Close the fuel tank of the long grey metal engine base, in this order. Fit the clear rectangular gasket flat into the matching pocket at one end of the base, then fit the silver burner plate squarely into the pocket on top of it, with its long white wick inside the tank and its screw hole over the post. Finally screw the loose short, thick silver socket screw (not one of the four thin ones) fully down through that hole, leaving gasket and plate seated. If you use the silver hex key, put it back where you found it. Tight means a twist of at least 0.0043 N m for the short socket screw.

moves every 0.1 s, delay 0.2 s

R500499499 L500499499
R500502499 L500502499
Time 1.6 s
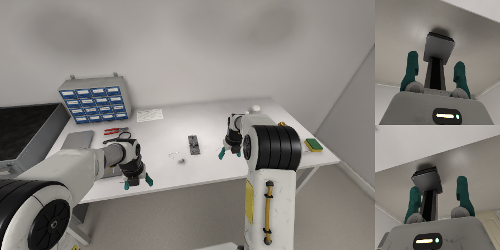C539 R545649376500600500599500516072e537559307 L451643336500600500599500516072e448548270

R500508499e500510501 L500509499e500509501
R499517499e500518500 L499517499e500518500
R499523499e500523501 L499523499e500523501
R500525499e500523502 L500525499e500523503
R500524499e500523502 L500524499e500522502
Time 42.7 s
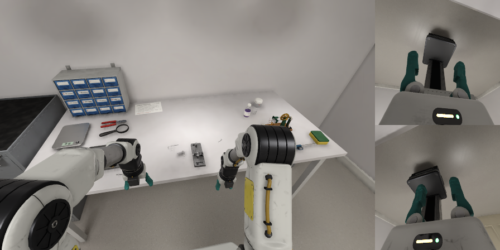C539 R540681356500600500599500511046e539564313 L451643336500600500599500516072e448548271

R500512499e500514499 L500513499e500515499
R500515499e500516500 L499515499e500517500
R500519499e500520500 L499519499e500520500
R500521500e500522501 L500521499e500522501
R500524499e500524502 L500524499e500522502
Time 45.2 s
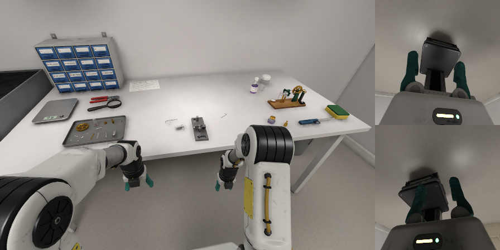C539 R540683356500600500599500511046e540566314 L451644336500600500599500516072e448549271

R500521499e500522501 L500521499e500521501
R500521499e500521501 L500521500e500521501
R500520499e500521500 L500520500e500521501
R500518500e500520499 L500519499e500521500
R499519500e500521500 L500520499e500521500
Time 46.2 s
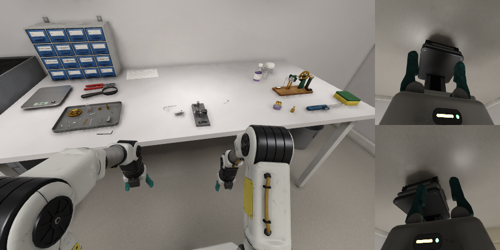C539 R540683356500600500599500511046e540566314 L451644336500600500599500516072e448550271

R500520500e500522500 L499520500e500521500
R500521500e500522501 L500521499e500521501
R500521499e500522501 L500521499e500521500
R500520499e500521500 L500520500e500521500
R500519499e500521500 L500519500e500521500
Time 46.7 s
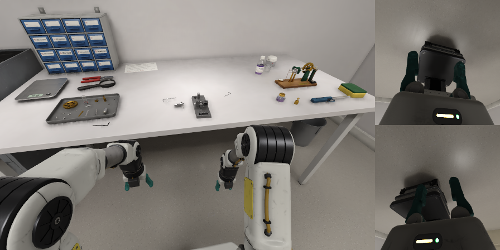C539 R540683356500600500599500511046e540566314 L451644336500600500599500516072e448550271

R500519500e500521500 L500519499e500521500
R500518500e500520499 L500518499e500521499
R500515500e500518497 L500515499e500520497
R500511499e500514497 L500511500e500516498
R500507499e500509499 L500507500e500510499
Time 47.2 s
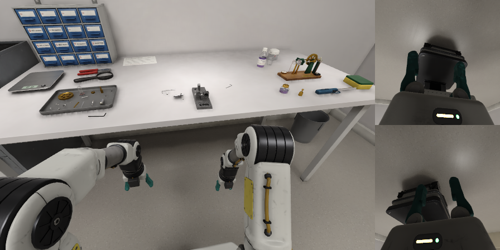C539 R540682356500600500599500511046e540565314 L451644336500600500599500516072e448549271

R500504499e500505501 L500504500e500505501
L500502499
hold
hold
hold
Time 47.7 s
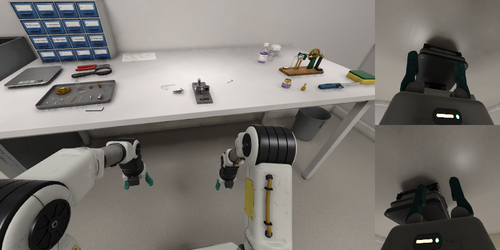C539 R540681356500600500599500511046e540563313 L451643336500600500599500516072e448548270

R499503500e500504501 L500503500e500503501
R499509500e500510501 L500509500e500509501
R500516500e500517500 L499516499e500517500
R500522500e500522501 L499522499e500522501
R500527499e500526504 L500527500e500523503
R500525499e500524503 L500525500e500522503
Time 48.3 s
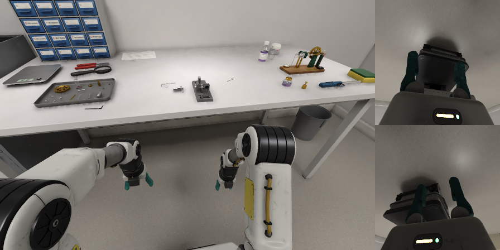C539 R540682356500600500599500511046e540565314 L451643336500600500599500516072e448549271

R500521500e500521501 L500521499e500521500
R500519500e500521499 L500519499e500521499
R500520500e500522500 L500521499e500522500
R500521500e500522500 L500522500e500522501
R500521500e500522500 L500521500e500522501
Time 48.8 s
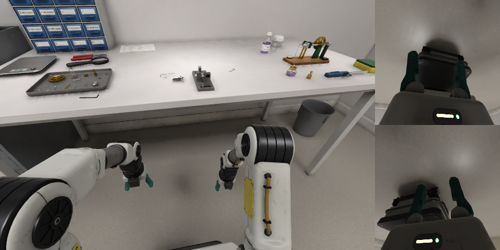C539 R540683356500600500599500511046e540566314 L451644336500600500599500516072e448549271

R500521500e500522500 L500521500e500522500
R500519500e500521499 L500519499e500521499
R500515500e500518497 L500515499e500521497
R500508499e500511496 L500508500e500514497
R500502499e500504498
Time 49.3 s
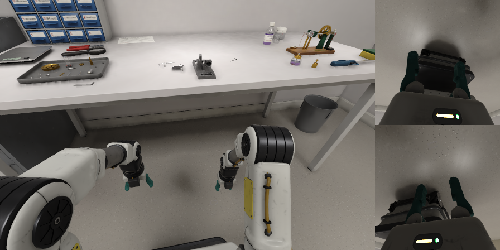C539 R540683356500600500599500511046e540565314 L451644336500600500599500516072e448549271

Re500500501
hold
hold
hold
R498522507
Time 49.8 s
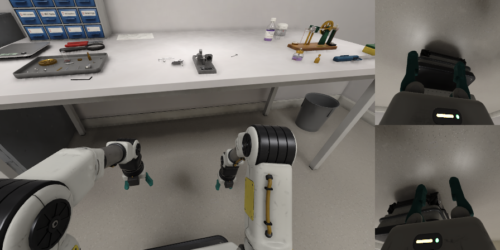C539 R540681356500600500599500511046e540563313 L451643337500600500599500516072e448548271

R497544514
R496554517
R496553517
R496552516
R496551516
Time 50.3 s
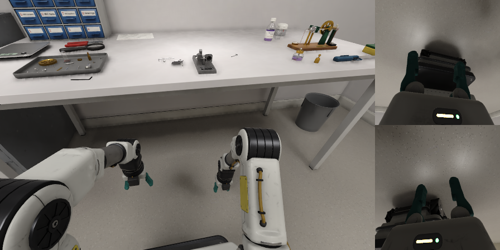C539 R539699362500600499599500511046e539580327 L451643337500600500599500516072e448548270

R497542512
R498531508
R499524505
R499521503
R500519502
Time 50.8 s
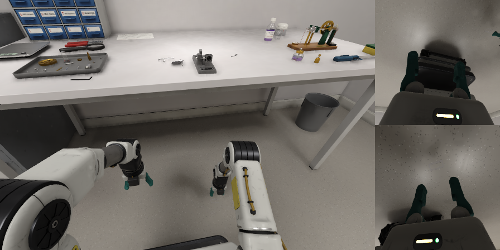C539 R537721368500600499599500511046e538599334 L451643337500600500599500516072e448548270

R500517502
R500511502
hold
hold
hold
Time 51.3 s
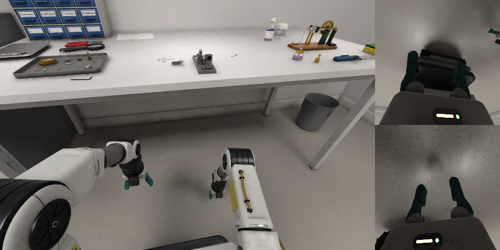C539 R537729369500600500599500511046e538606335 L451643337500600500599500516072e448548270

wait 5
R500499501
hold
hold
hold
R500512500500499500496
R499524500
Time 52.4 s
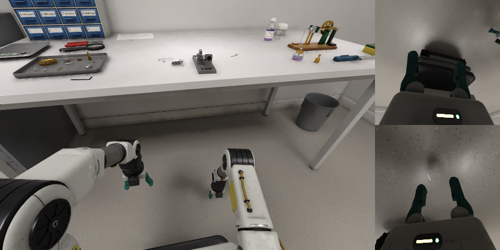C539 R537729369500600500599500511046e538606335 L451643337500600500599500516072e448548270

R499526500
R499521500
R500515500
R500509500
hold
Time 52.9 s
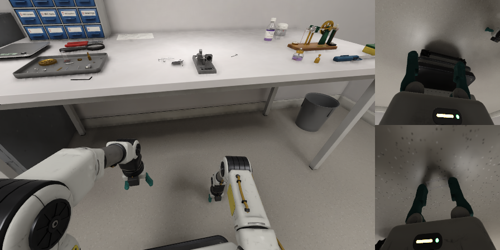C539 R537741369500600499599500512042e538618336 L451643337500600500599500516072e448548270

hold
R500502500
hold
hold
R500502500500500500491
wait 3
R500503500501500500503
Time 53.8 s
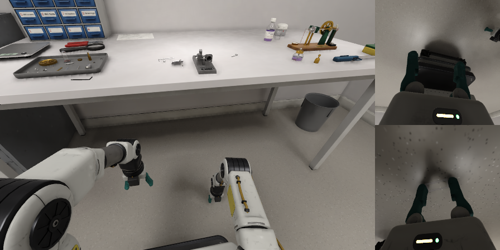C539 R537741369500600500599500512034e538618336 L451643337500600500599500516072e448548271

hold
hold
hold
hold
hold
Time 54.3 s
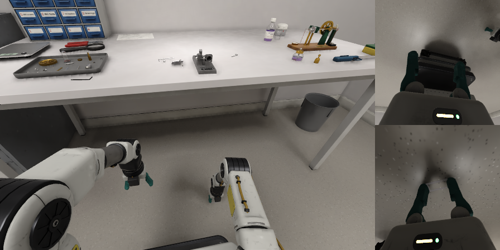C539 R537741369500600500599500512037e538618336 L451643337500600500599500516072e448548271

hold
R500497500
R500493500500496500490
R500492500500478500481
R500496500500458500500
R500499500500448500500
R500499500500447500500
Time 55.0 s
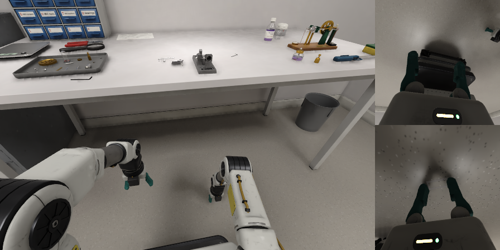C539 R537739369500600500595500532025e540616336 L451643337500600500599500516072e448548271

R500499500500447500500
R501499500500446500500
R500499500500446500500
R500500499500450500500
R501501497500468500500
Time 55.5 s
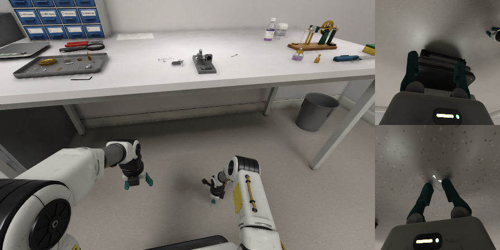C539 R537739369500600500526500597018e546617335 L451643337500600500599500516072e448548270

R501502496500488500500
R501502497
hold
hold
hold
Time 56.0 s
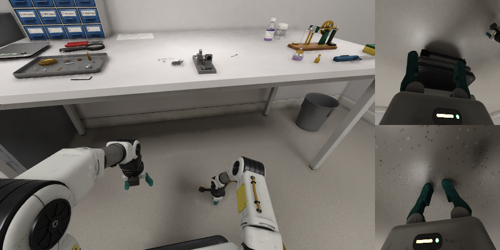C539 R537740368500600500488500599018e548618334 L451643337500600500599500516072e448548271

hold
R500499499
R500500498
R500500498500501500500
hold
hold
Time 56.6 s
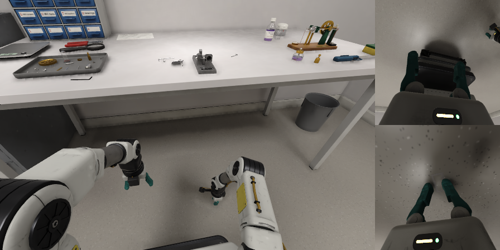C539 R537741367500600500489500599018e548618334 L451643337500600500599500516072e448548271

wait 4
R500499501
hold
hold
hold
R499501500
hold
R500502500
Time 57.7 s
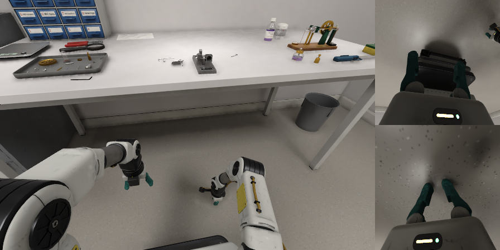C539 R537741368500600499489500599018e548619334 L451643337500600500599500516072e448548271

R500502500
hold
hold
hold
hold
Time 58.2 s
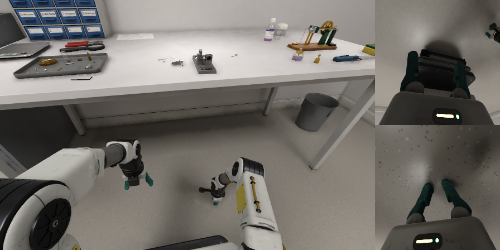C539 R537741368500600500489500599017e548619335 L451643337500600500599500516072e448548271

R500502501
hold
R500502502
hold
hold
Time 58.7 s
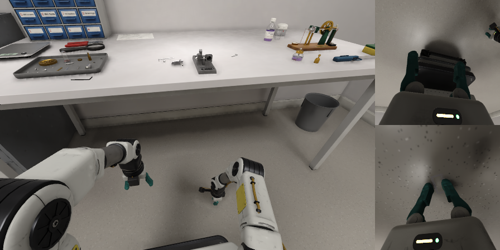C539 R537741368500600499489501599017e548619335 L451643337500600500599500516072e448548271

hold
hold
hold
R500502502
R500502503
hold
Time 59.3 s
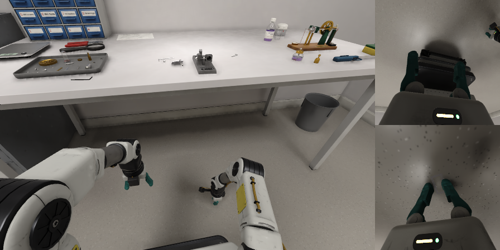C539 R537741368500600499489501599017e548620335 L451643337500600500599500516072e448548271

R500502502
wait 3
R500500500500500500508
R500499500
R500497500
R500496500
R500497497
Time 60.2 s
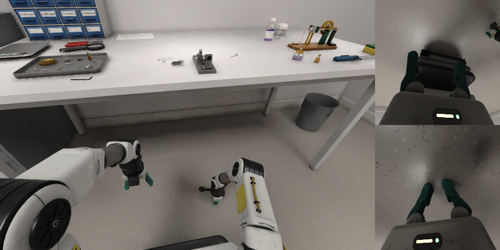C539 R537741369500600500489500599018e548619334 L451643337500600500599500516072e448548271

R500499493
hold
hold
hold
R500499500500500500494
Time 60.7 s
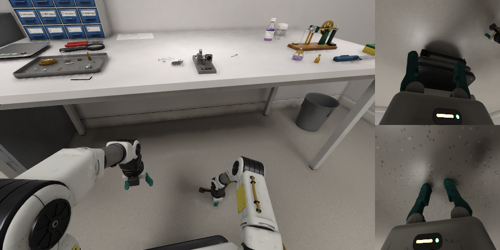C539 R537740367500600500489500599025e548618334 L451643337500600500599500516072e448548270

hold
hold
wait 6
R500500500
hold
hold
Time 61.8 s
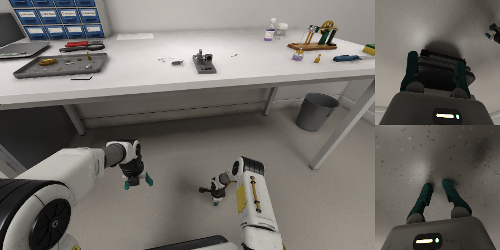C539 R537741367500600500489500599019e548618334 L451643337500600500599500516072e448548271

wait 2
R500501500
hold
R500501500
R499501502
R499501505
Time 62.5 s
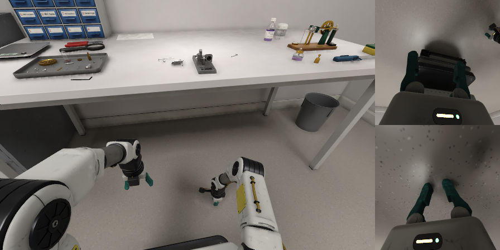C539 R537741367500600500489500599019e548619334 L451643337500600500599500516072e448548271

R499501508
R499501508
R499501506
hold
hold
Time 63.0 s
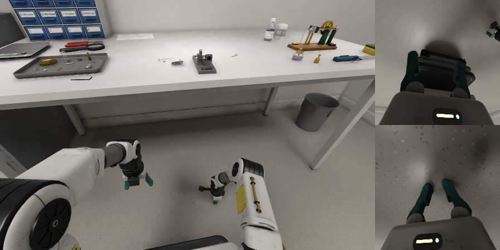C539 R537741370500600499489501599018e548620334 L451643337500600500599500516072e448548271

L500499499
hold
hold
hold
R500501500500500500497
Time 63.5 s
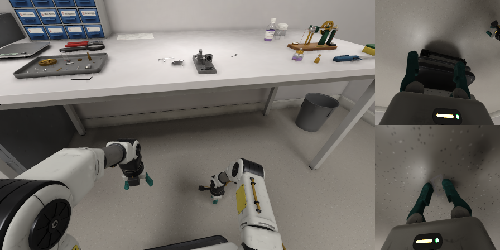C539 R537741370500600500489500599019e548620334 L451643336500600500599500516072e448548271

hold
hold
hold
hold
hold
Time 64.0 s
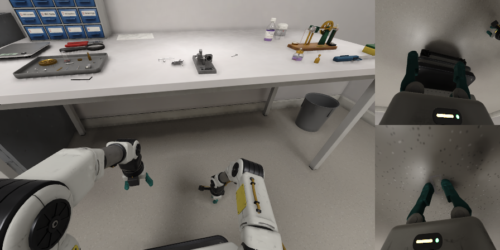C539 R537741371500600500489500599016e548621334 L451643336500600500599500516072e448548271

R500498499
R500496499500500500509
R500496497
R500497495
hold
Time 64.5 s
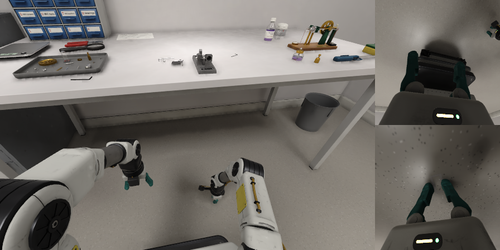C539 R537740370500600500489500599016e548619334 L451643336500600500599500516072e448548270

hold
hold
R500499500500500500493
hold
hold
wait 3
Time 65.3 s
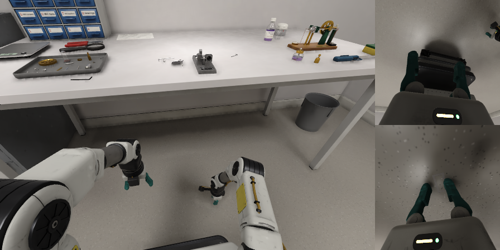C539 R537740369500600500489500599018e548619334 L451643336500600500599500516072e448548270

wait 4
R500502500
R500504500
hold
R500501500
R499501503
